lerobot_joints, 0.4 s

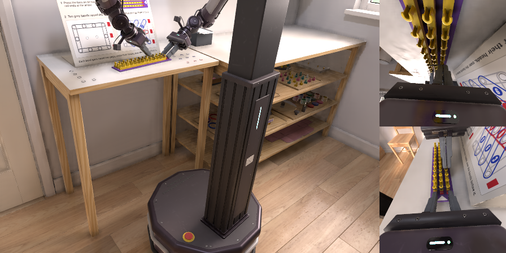R joints 28 14 -2 18 -77 -19 132, 431 -121 820, 1 82 -57, 100 0 1, 27. L joints 42 21 -83 59 -37 9 22, 449 -25 839, -1 -67 -74, 100 -1 0, 2. Torso joints 923. Base. Camera -565 760 1216, 58 -63 -51, -71 -70 7
{"right_j1.pos": 27.6, "right_j2.pos": 13.6, "right_j3.pos": -1.5, "right_j4.pos": 18.4, "right_j5.pos": -76.9, "right_j6.pos": -18.7, "right_j7.pos": 131.7, "right_grip.pos": 24, "left_j1.pos": 42.4, "left_j2.pos": 21.0, "left_j3.pos": -83.4, "left_j4.pos": 59.0, "left_j5.pos": -37.1, "left_j6.pos": 9.3, "left_j7.pos": 21.7, "left_grip.pos": 2, "t1.pos": 922.6, "forward.pos": 0.0, "left.pos": 0.0, "turn_left.pos": 0.0}

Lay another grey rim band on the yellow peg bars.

{"right_j1.pos": 27.3, "right_j2.pos": 13.3, "right_j3.pos": -2.1, "right_j4.pos": 17.9, "right_j5.pos": -75.0, "right_j6.pos": -19.2, "right_j7.pos": 131.1, "right_grip.pos": 25, "left_j1.pos": 42.7, "left_j2.pos": 20.8, "left_j3.pos": -83.4, "left_j4.pos": 58.3, "left_j5.pos": -37.4, "left_j6.pos": 9.8, "left_j7.pos": 21.6, "left_grip.pos": 8, "t1.pos": 921.6, "forward.pos": 0.2, "left.pos": 0.0, "turn_left.pos": 0.0}
